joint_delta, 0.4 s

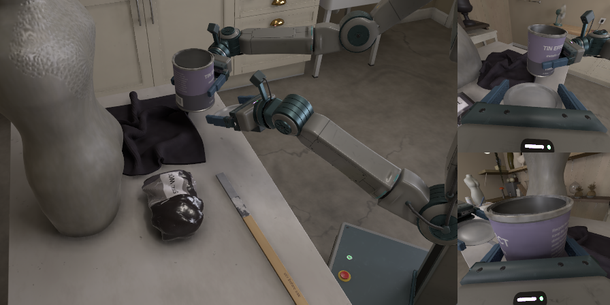R joints 44 -18 38 69 -70 86, 720 178 144, 9 98 -18, 100 -9 0, 106. L joints -4 15 116 -148 47 -16, 588 245 150, 86 -31 -40, -34 -94 0, 103. Torso joints 916. Camera 247 1005 756, 30 -68 -67, -91 -41 1

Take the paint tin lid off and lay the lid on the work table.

R497500507500498503482 L487462385511459411485
